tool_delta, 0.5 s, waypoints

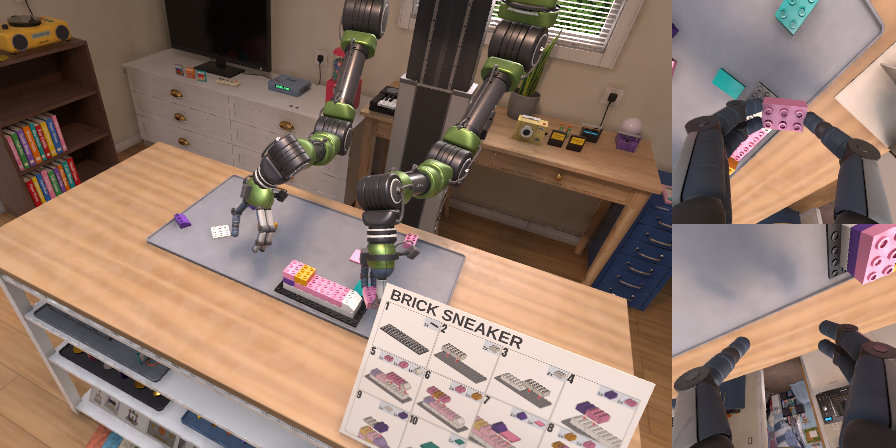R -163 685 801, -20 89 -40, 73 -14 -67, 76, tips 0 -47 145, 12 46 147, -12 46 147. L 136 701 658, 0 100 3, 16 3 -99, 41, tips 0 29 144, 12 -30 146, -12 -29 146. Base. Camera 1662, 5 61 79, 100 -8 0

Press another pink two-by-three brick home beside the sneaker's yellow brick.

R463411511482466617501t500499500i500500500m500500500 L396416487501502569485t500475491i500521494m500521494 B500500500
